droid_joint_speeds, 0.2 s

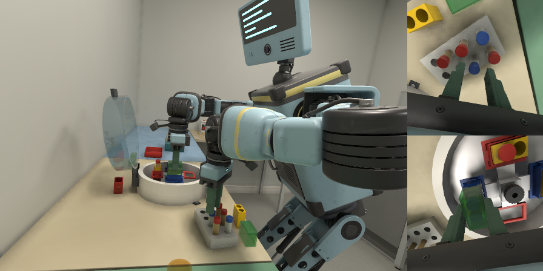R joints 115 -2 -89 76 -93 91 70, 486 84 122, -1 -1 -100, 16 -99 1, 29. L joints 112 71 -95 136 81 -84 -142, 355 292 88, 0 0 -100, 46 89 0, 32. Torso joints 396. Base. Camera 415 819 366, -3 -99 -17, -99 1 10

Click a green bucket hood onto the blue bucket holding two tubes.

[-0.03, 0.00, -0.02, 0.00, -0.02, -0.03, 0.00, 0.79, -0.17, -0.04, -0.08, -0.06, -0.21, 0.13, 0.01, 0.71, 0.000, 0.000, 0.000, 0.00]
